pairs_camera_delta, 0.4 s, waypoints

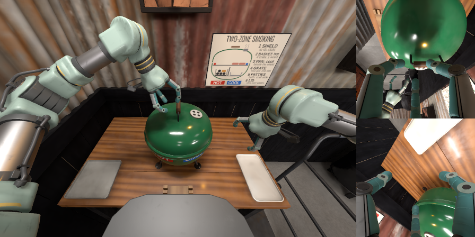R 303 64 505, 9 42 90, -94 33 -7, 109, tips 0 -63 147, 54 31 146, -54 31 147. L -38 -63 473, 39 63 67, -54 -44 72, 52, tips 0 34 146, 29 -17 146, -29 -17 146. Base. Head 0 40. Camera 641, 0 -76 -65

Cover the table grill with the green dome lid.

R: position x=+0 y=+0 z=+0 grip=+1 thumb thumb_x=+0 thumb_y=+1 thumb_z=+0 index index_x=+0 index_y=+0 index_z=+0 middle middle_x=+0 middle_y=+0 middle_z=+0 | L: position x=-17 y=+32 z=-68 rotation rx=+7.3 ry=-4.6 rz=+3.9 thumb thumb_x=+0 thumb_y=+1 thumb_z=+0 index index_x=+0 index_y=+0 index_z=+0 middle middle_x=+0 middle_y=+1 middle_z=-1 | base forward=+0 left=+0 turn_left=+0.0
